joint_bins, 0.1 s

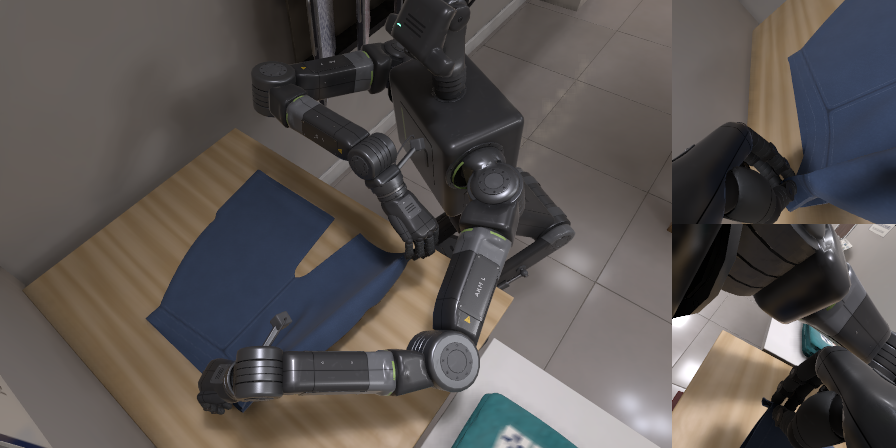R joints 110 -4 -84 112 97 -48 8, 202 212 307, -5 10 -99, -34 93 11, 0, tips 15 45 121, 21 58 126, 4 56 125, -13 52 122, -27 53 109. L joints 80 47 -47 70 77 -79 -28, 637 345 251, 1 11 -99, -75 65 6, 0, tips 17 -45 122, 20 -59 126, 3 -54 124, -12 -50 122, -27 -52 109. Torso joints 182. Base. Camera 493 651 1110, -15 -56 -81, -94 34 -6

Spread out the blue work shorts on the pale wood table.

127 134 133 130 133 126 124 0 128 128 128 128 128 128 128 128 128 128 128 128 128 128 128 131 126 126 128 125 126 132 0 128 128 128 128 128 128 128 128 128 128 128 128 128 128 128 128 128 128 128
